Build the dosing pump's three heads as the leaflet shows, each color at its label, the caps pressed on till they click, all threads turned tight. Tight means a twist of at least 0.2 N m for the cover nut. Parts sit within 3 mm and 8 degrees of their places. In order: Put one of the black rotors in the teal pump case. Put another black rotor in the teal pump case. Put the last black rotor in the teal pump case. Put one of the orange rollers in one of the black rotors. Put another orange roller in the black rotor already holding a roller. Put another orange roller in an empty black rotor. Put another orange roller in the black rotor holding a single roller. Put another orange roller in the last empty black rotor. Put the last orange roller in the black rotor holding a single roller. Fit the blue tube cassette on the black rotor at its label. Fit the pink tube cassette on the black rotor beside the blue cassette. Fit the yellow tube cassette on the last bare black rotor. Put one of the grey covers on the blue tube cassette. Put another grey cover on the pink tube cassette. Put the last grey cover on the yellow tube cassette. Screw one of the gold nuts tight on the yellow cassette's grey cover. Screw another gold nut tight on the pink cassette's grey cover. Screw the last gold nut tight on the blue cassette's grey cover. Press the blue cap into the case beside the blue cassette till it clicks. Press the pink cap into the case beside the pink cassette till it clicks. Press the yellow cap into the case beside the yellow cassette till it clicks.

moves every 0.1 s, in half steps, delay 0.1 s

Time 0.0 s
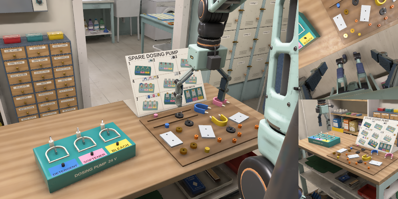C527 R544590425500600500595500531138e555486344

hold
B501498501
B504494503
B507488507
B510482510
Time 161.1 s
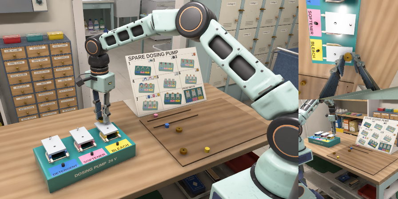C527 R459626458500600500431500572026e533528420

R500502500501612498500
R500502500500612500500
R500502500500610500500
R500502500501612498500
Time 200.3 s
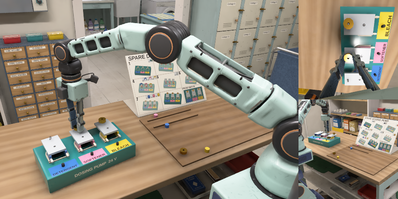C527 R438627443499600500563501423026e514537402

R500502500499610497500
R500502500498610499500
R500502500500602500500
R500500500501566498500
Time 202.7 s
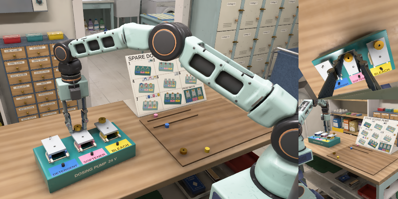C527 R438627443500600500578500563038e517538407

R500502500500388500500
R499500502500390500500
R499498502500388500500
R500500500499388502500
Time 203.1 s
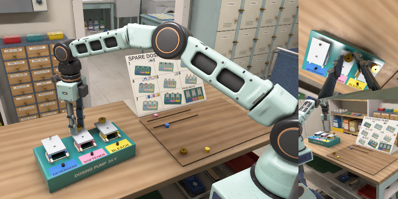C527 R438627443500600500505500600038e518539411

R502500501499390502500
R500500500500390500500
R498500499502388501500
R498500499502388501500
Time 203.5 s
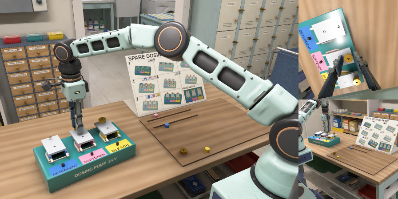C527 R438627443500600500429500571038e520540414

R500498500500388500500
R500500500500388500500
R499502502499390502500
R500500500500390500500
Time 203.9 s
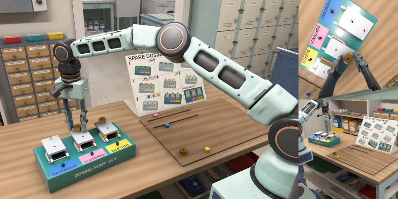C527 R438627443500600500400500494038e521542416

R500500500500396500500
R500500500500434500500
R500500500
hold
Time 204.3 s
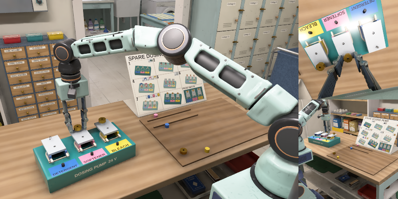C527 R438627443500600500415500447038e521543418

hold
R500500500500504500478
R500500500500516500500
R500500500500554500500
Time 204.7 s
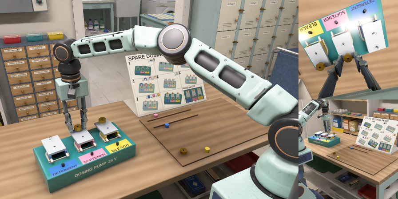C527 R438627443501600500413501451027e521543417

R499500497499592502500
R498500499500608500500e497496495
R498500499500612500500
R498500499500612500500
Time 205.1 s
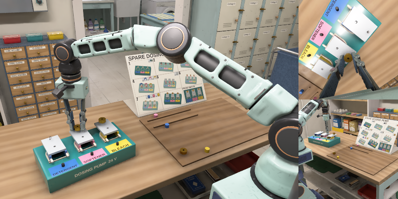C527 R438627443500600500403500524026e521541416

R498500499500610500500
R498500499500610500500
R498500499500612500500
R498500499500612500500
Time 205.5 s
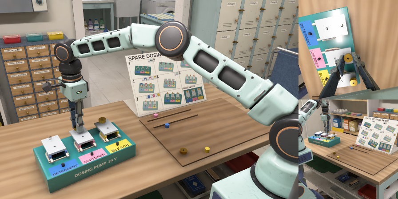C527 R438627443500600500454500589026e520539413

R498500499498610499500
R498500499498610499500
R498500499500612500500
R500500500500612500500
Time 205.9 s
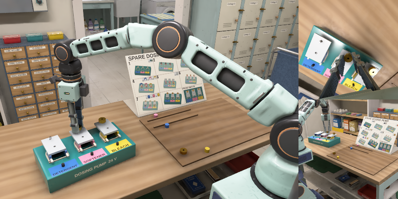C527 R438627443500600500535500594026e518538410

R500500500498612499500
R500502500498612499500
R500502500500610500500
R500502500500612500500
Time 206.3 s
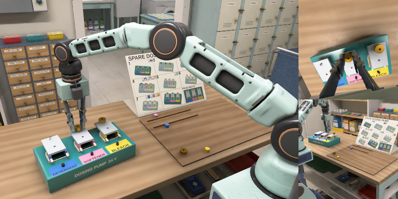C527 R438627443500600500593500537026e516537406

R500502500499612497500
R500502500499610497500
R500502500501612498500
R500502500501610498500e495502490
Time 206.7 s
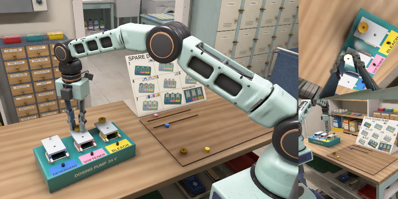C527 R438627443500600500589500455026e514537403

R500502500501610498500
R500502500501612498500
R500502500501612498500
R500502500501612498500
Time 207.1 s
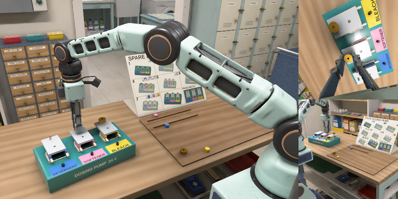C527 R438627443500600500526500404026e513537400

R500502500498602499500
R500502500498564499500
R500502500500522500500
hold
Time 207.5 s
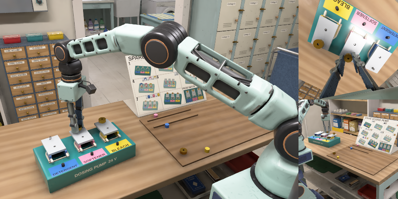C527 R438627443500600500478500403026e512538398

hold
R500502500500496500512
R500502500500484500500
R500502500500446500500
R500500500500408500500
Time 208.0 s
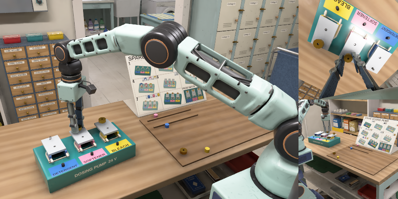C527 R438627443500600500487500401037e512538399

R500498500500392500500
R500498500500388500500
R499498502500390500500
R498500499500390500500
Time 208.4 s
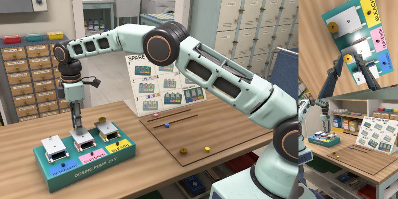C527 R438627443500600500563500422038e514538402

R498500499499388502500
R500500500499388502500
R502500501500388500500
R500500500500388500500
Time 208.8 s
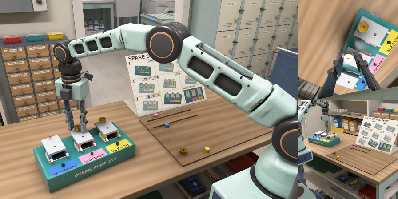C527 R438627443500600500600500495038e516538405

R498500499500390500500
R500500500500390500500
R501500498500390500500
R500500500499388502500
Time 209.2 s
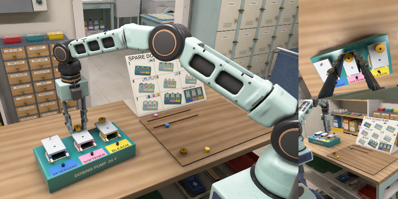C527 R438627443500600500571500571038e517538408

R500500500499388502500
R500500500500388500500
R500500500500388500500
R500500500500388500500
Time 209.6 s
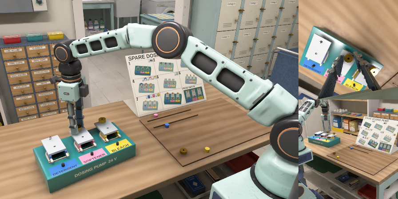C527 R438627443500600500494500600038e519539411

R500500500500390500500
R500500500500390500500e509510518
R499500502500390500500
R499500502499388502500
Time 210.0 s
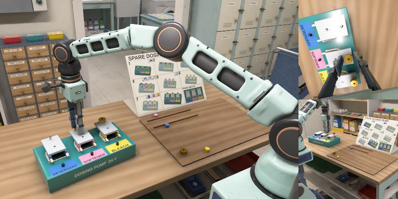C527 R438627443501600500422500563038e520541415

R500500500499390502500
R501500498500388500500
R500500500502388501500
R500500500501396503500
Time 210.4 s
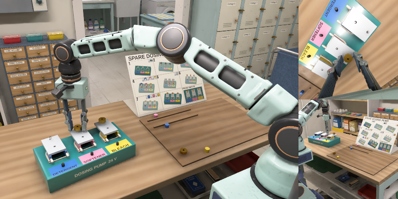C527 R438627443500600500401500483038e521543417

R500500500500436500500
R500500500
hold
hold
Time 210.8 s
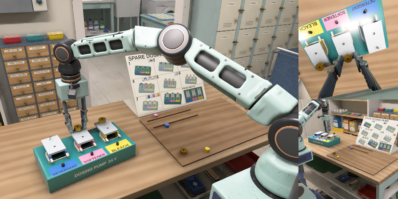C527 R438627443500600500415501447038e521543418

R500500500499504502478
R500500500500516500500
R500500500500554500500
R496500499500592500500
